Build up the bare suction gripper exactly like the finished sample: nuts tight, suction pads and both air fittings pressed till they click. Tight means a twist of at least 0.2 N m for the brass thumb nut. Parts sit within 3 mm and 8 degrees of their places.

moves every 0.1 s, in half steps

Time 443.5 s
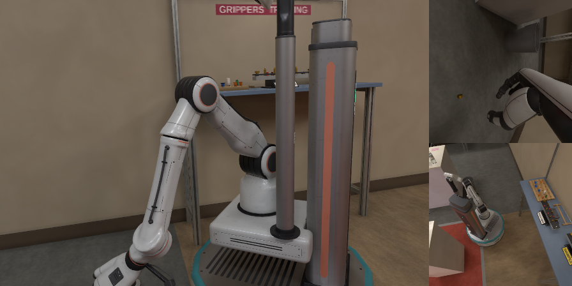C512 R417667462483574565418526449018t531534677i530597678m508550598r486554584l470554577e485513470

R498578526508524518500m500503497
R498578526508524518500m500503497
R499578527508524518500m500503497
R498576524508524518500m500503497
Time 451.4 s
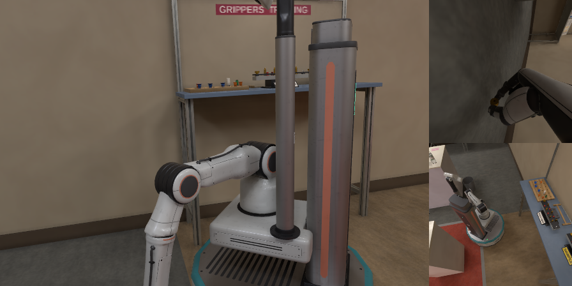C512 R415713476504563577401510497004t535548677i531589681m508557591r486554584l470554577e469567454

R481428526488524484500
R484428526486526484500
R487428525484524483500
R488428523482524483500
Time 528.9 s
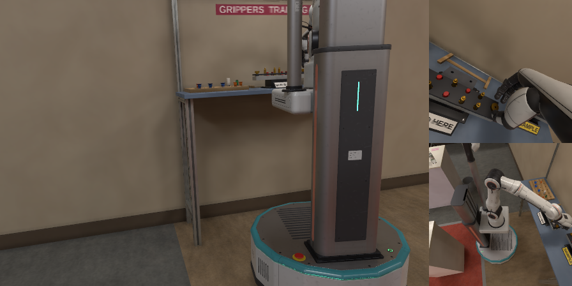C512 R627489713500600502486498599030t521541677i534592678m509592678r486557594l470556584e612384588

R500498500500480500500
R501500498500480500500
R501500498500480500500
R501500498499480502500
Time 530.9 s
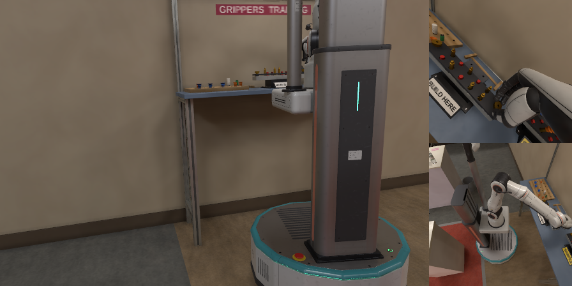C512 R627494713499600501454498589016t521546676i534582678m509584678r486557593l470556584e616386597

R499498497501536498500t504535486i496484493m499484492r500500496l501501496
R501498498501538498500t506538485i496482493m499482491r500500496l501501496
R500498500501538498500t507537485r500500496l501501496
R500498500501538498500r500501496
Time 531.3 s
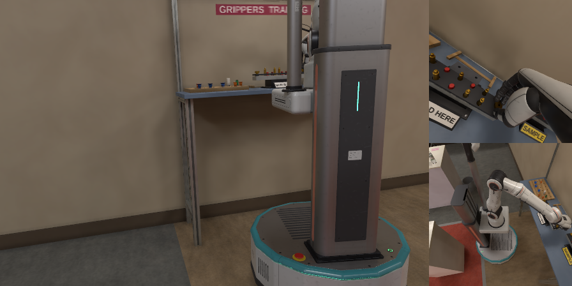C512 R627494713499600502481498598014t518548676i533581677m509585678r486557588l470557578e613385591

R503498499501536498500m499481491r500501496l500501497
R503498499500534500500t511534486i497486494m499482491r500501496l500501497
R504498500500532500500t513536485i497485493m498480490r500501496l500501497
R504498500501532498500m498479490r499501496l500501497
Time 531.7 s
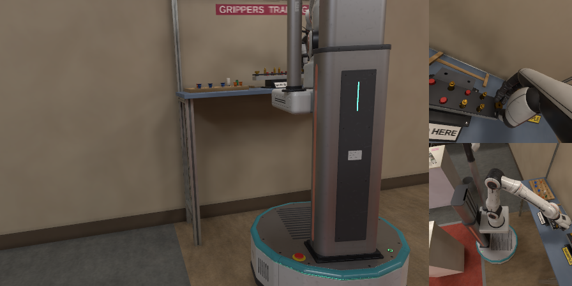C512 R626494713499600502506498600013t516549675i534580677m509586678r486558583l470558575e611384588

R503498499501532498500t514536485i496485494r499501497
R503498499500532500500r499502498l500501498
R504498500498532499500
R505498498498534499500
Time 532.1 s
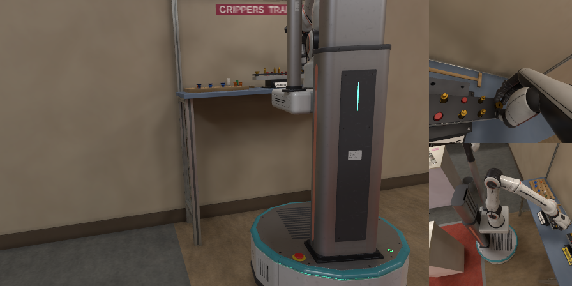C512 R626494713500600502528498596013t516549675i534580677m508585678r486560580l469559572e610384587

R505498498498538499500t516536485r500502499
R505498498498540499500
R505498498499540497500
R503498499499530497500t517536485i496482492m500483491
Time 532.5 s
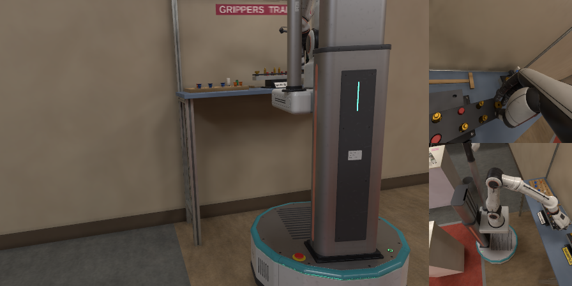C512 R627494713500600502553498585012t515549675i534582678m507583677r486561579l469559572e610384588

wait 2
Rt519536485i495482493m500483492
Rt517532488i495483493m500485493
Rt508515496i497493497m500493497
Rt499500500i500500499m499500500
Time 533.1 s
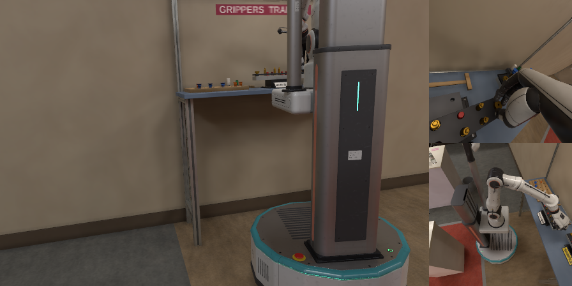C512 R627494713501600502558498582013t515548675i535582677m508583677r486561579l469559572e609384589

Rt500499500i500501500m500501500
Rt501499500i500501500m500502500
Rt502499499i500502500m500502499
Rt502497500i500504500m500504500
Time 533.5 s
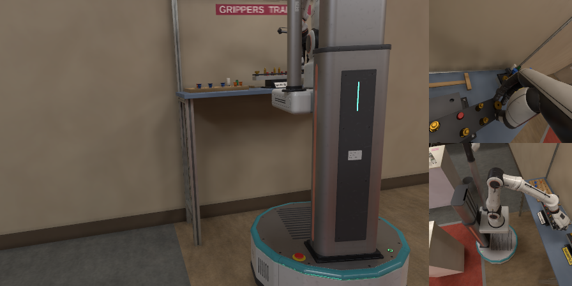C512 R627494713501600502558498581018t514546675i536584677m507586677r486561579l469559572e609384589

Rt505493500i500509500m501507500r500498506l501498505
Rt506493501i498510500m501506501r500498505l500498504
Rt505496501i498506500r500497510l501497508
Ri499502501m501502501r500499506l500499504
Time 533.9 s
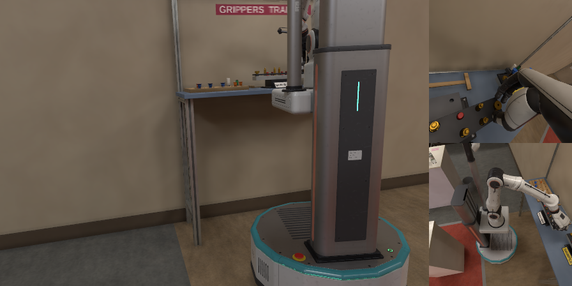C512 R627494713501600502558498581033t520539676i534594677m508592678r486558587l469556578e609384589

R501494498i500499501r500500505
R501486498r500500503l501500502
R501476498r500500503l501500502
R501470498l501500502
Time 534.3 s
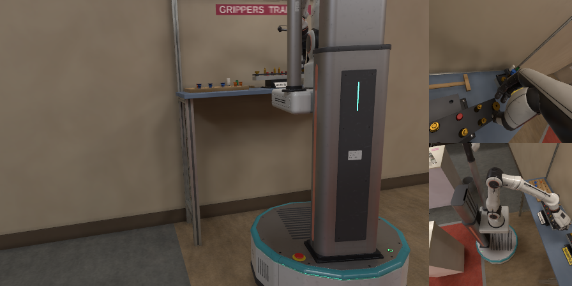C512 R627490713501600502559498581032t521539676i534593678m509593678r486558592l470556581e609384588

R500478500r500499502l500500503
Rr500499502
R499498497
R501498498l501500501
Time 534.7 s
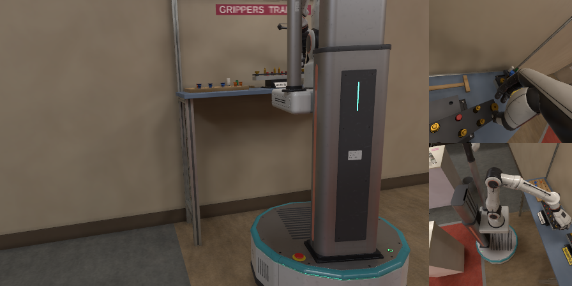C512 R627488713501600502558498581032t521539676i534593678m509593678r486557594l469556584e609384587

Rt505501501i497499500m498498500r500495498l502496499
Rt510501501i496499500m497485494r500498493l501498495
Rl500499494
Rm500485493r500500492l500500495
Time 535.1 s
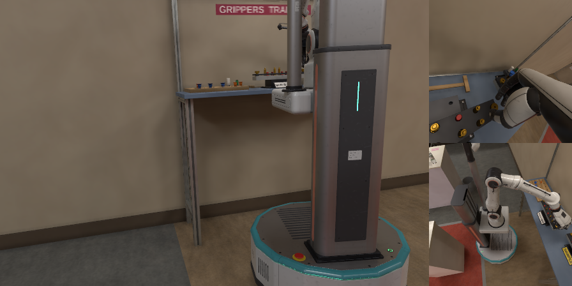C512 R627488713501600502558498581024t530540677i530592678m506579673r486555587l470554579e609384587

Rm501486492
Rm501486492
Rm500487491
Rm500488490
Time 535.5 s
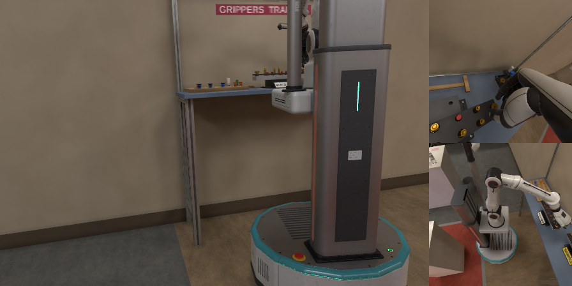C512 R627488713501600502558498581016t530540677i530592678m507563663r486554584l470553577e609384587

Rm500488490
Rm500489490
Rm500489489
Rm500490489
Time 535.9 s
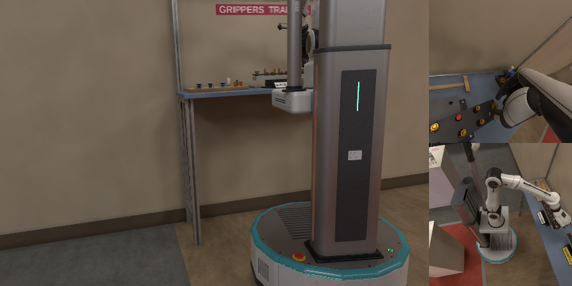C512 R627488713501600502558498581008t531541677i530592678m507548649r486554584l470553577e609384587

Rm500491488
Rm500491488
R494488499m501493489
R486474497m501496491
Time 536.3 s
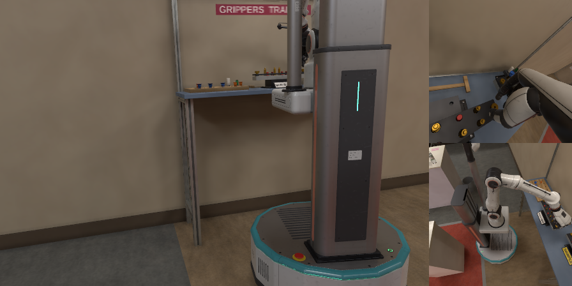C512 R626487713501600502558498581003t531540677i530592678m508537634r486554584l470553577e609384587

R462466495m500499493
R432468496m500500495
R411478493500500500500m500500495
R399488494m500500495
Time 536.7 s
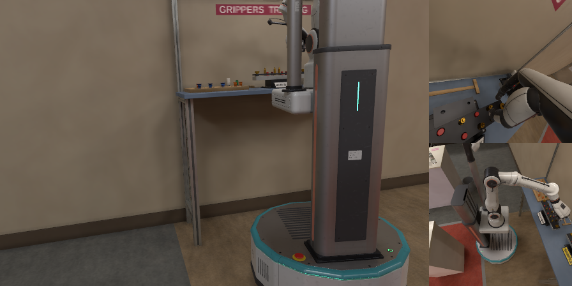C512 R611481712502600503559497581003t531540677i530592678m508537627r486554584l470553577e608384583

R397498493m500501495
R395502494m500501495
R396504492m500501495
R396504492m500501495
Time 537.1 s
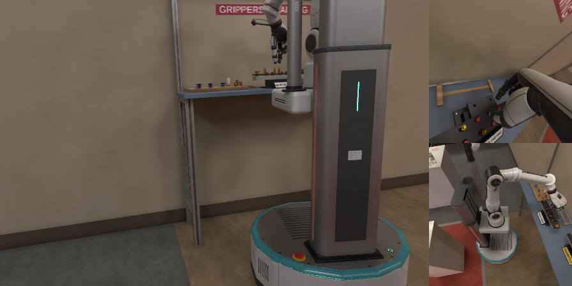C512 R588481710502600503559497581003t531540677i530592678m508538620r486554584l470553577e606384586

R395504494499498502500m500501495
R397502493500498500500m500502496
R397504493m500502496
R397504493m500502496
